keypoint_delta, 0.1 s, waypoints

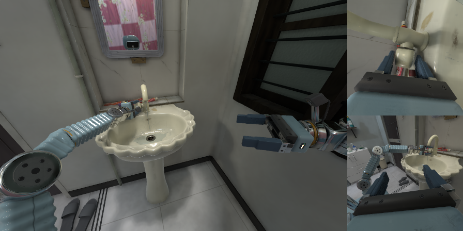R 202 204 272, -95 11 30, 29 -4 96, 94. L -237 336 691, 23 20 95, 7 97 -22, 56. Camera 1178, 0 51 86, 100 0 0

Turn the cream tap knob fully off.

R500500500500500500500500500 L496477504511537470500548500
